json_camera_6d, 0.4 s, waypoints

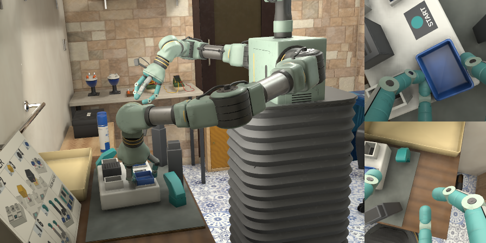R -166 -92 1571, -50 87 -1, 6 5 100, 58, tips 0 -73 146, 17 10 146, -16 10 146. L -146 173 1217, -4 78 63, 96 -14 23, 34, tips 0 60 146, 6 -4 146, -6 -4 146. Base. Camera 1334, -5 -97 -25
{"right": {"position": [-0.166, -0.092, 1.571], "rotation": [-0.864, -0.499, 0.073, 0.058, 0.046, 0.997], "gripper": 0.058, "thumb": [0.000, -0.073, 0.146], "index": [0.017, 0.010, 0.146], "middle": [-0.016, 0.010, 0.146]}, "left": {"position": [-0.146, 0.173, 1.217], "rotation": [-0.267, -0.616, 0.741, 0.963, -0.137, 0.233], "gripper": 0.034, "thumb": [0.000, 0.060, 0.146], "index": [0.006, -0.004, 0.146], "middle": [-0.006, -0.004, 0.146]}, "base": [0.000, 0.000, 0.000]}

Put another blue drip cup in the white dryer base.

{"right": {"position": [-0.166, -0.092, 1.571], "rotation": [-0.864, -0.498, 0.073, 0.058, 0.045, 0.997], "gripper": 0.059, "thumb": [0.000, -0.073, 0.146], "index": [0.017, 0.010, 0.146], "middle": [-0.016, 0.010, 0.146]}, "left": {"position": [-0.146, 0.173, 1.217], "rotation": [-0.267, -0.616, 0.741, 0.963, -0.137, 0.233], "gripper": 0.048, "thumb": [0.000, 0.072, 0.144], "index": [0.011, -0.007, 0.146], "middle": [-0.009, -0.006, 0.146]}, "base": [0.000, 0.000, 0.000]}
